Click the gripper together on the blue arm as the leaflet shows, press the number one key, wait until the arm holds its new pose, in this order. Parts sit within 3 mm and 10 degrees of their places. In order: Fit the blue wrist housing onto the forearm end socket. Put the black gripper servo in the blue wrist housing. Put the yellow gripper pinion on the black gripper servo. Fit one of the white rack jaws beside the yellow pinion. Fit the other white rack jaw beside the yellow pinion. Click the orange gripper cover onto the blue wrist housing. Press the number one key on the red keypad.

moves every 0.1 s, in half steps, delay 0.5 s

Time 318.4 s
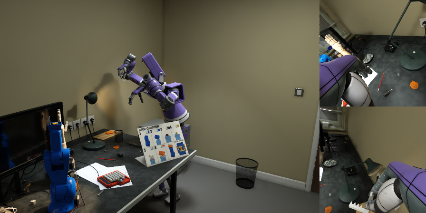C514 R416582871510594468404500471001t515535625i516558626m507544568r490541561e421584951 L456623791500600500585500553096t515512623i521394624m504394625r487393622e520618759

B455510516
B448511518
B443511520
B438512522
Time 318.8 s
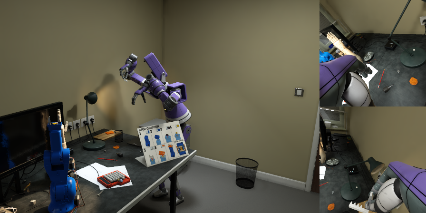C514 R423582871511594468405500469001t515535625i516558626m507544568r490541561e425584951 L464624792500600500584500555096t515512623i521394624m504394625r487393622e527618761

B435513524
B432514525
B428514526
B426514526
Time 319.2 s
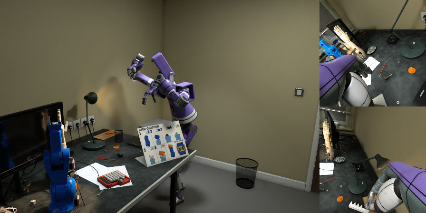C514 R442582873512594468407500464001t515535625i516558626m507544568r490541561e439584953 L487624796500600500581500559096t515512623i521394624m504394625r487393622e549618767

B427514526
B428514526
B428514526
B430514525
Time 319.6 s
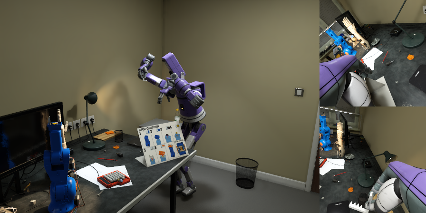C514 R469582878514594469409500458001t515535625i516558626m507544568r490541561e460584957 L519624804500600500577500564096t515512623i521394624m504394625r487393622e582618779

B432514524
B437513522
B441512521
B448510519
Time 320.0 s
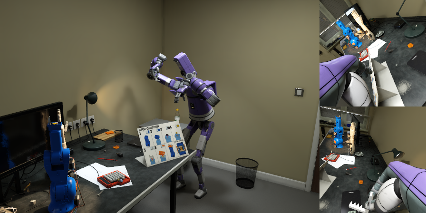C514 R499582886516594470413500451001t515535625i516558626m507544568r490541561e484584964 L554623816500600500572500570096t515512623i521394624m504394625r487393622e619618796

B454509517
B460508514
B466507512
B474506510
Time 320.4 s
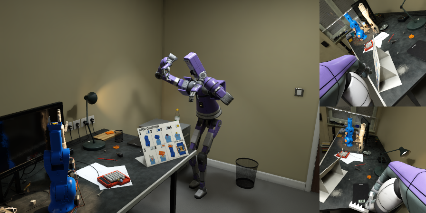C514 R525582894518594472416500445001t515535625i516558626m507544568r490541561e505584972 L585623828500600500567500574096t515512623i521394624m504394625r487393622e652618813

B481504507
B490502504
B498501502
B504503503
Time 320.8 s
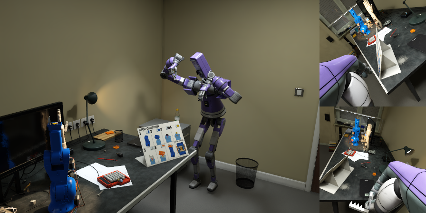C514 R542582901520594472419500442001t515535625i516558626m507544568r490541561e520584978 L605623838500600500563500577096t515512623i521394624m504394625r487393622e674618827

B510506506
B516509510
B522512514
B527515517
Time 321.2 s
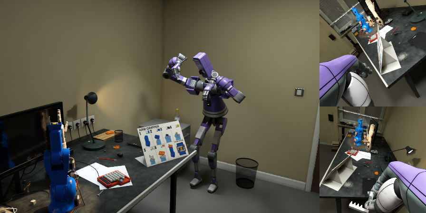C514 R549581904520594473420500440001t515535625i516558626m507544568r490541561e526584981 L613623842500600500562500579096t515512623i521394624m504394625r487393622e683618833

B532519521
B536522523
B542525527
B546527529
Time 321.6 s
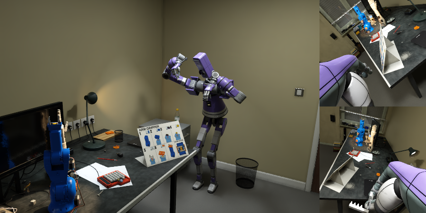C514 R549581897521594473421500439001t515535625i516558626m507544568r490541561e525584975 L614623836500600500560500580096t515512623i521394624m504394625r487393622e684618830

B549529532
B552531534
B555533536
B559535538
